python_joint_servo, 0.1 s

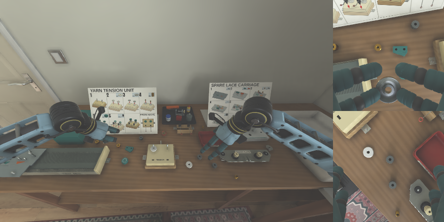R joints 51 65 -43 129 -98 91 -84, 414 -203 183, 19 22 -96, 77 -64 0, 112, tips 19 -66 131, 19 66 131, -19 66 131, -19 -66 131. L joints 65 77 -62 130 -108 79 -47, 453 262 179, 39 -6 -92, -17 -99 0, 13, tips 19 15 109, 19 -15 109, -19 -18 110, -19 18 110. Torso joints 680. Base. Head 0 40. Camera 138 -3 596, 76 0 -65, 0 -100 0
right.servo_j([0.889, 1.139, -0.756, 2.253, -1.710, 1.583, -1.466])
right.gripper.move(0.112)
right.move_thumb(0.019, -0.066, 0.131)
right.move_index(0.019, 0.066, 0.131)
right.move_middle(-0.019, 0.066, 0.131)
right.move_ring(-0.019, -0.066, 0.131)
left.servo_j([1.135, 1.343, -1.082, 2.270, -1.881, 1.377, -0.828])
left.gripper.move(0.013)
left.move_thumb(0.019, 0.015, 0.109)
left.move_index(0.019, -0.015, 0.109)
left.move_middle(-0.019, -0.018, 0.110)
left.move_ring(-0.019, 0.018, 0.110)
torso.move(0.680)
base.move(0.000, 0.000, 0.000)
head.move(0.000, 0.699)

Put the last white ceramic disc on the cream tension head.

right.servo_j([0.891, 1.136, -0.757, 2.254, -1.711, 1.585, -1.463])
left.servo_j([1.134, 1.346, -1.081, 2.270, -1.878, 1.375, -0.831])
left.move_middle(-0.019, 0.007, 0.086)
left.move_ring(-0.019, -0.007, 0.086)
base.move(0.005, -0.010, 0.014)
